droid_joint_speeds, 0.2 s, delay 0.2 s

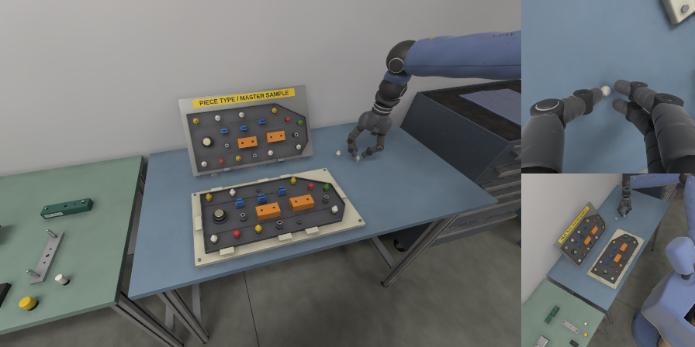R joints 113 48 -125 89 -68 17 68, 844 -423 40, 4 8 -100, 45 89 9, 14, tips 0 -19 176, 15 18 178, -15 17 178. Torso joints 638. Head -2 43. Camera 140 -9 593, 73 -2 -68, -3 -100 0

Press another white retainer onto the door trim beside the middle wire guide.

[-0.03, 0.00, 0.00, -0.01, 0.02, -0.02, -0.01, 0.91, 0.000, 0.000, 0.000, 0.000, 0.000, 0.000, 0.000, 0.000, 0.000, 0.000, 0.00, 0.00]
